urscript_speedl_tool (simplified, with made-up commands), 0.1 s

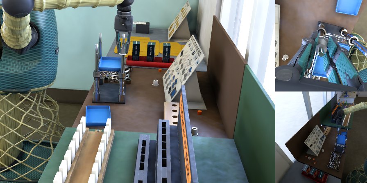R -45 480 1698, 0 100 0, -100 0 3, 21. Base. Camera 753, 2 38 93, 100 -5 0

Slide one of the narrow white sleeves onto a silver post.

speedl(in_tool([0.003, 0.004, 0.000, 0.00, 0.00, 0.00]), a=5)
rq_move(165)
set_base([0.000, 0.000, 0.00])
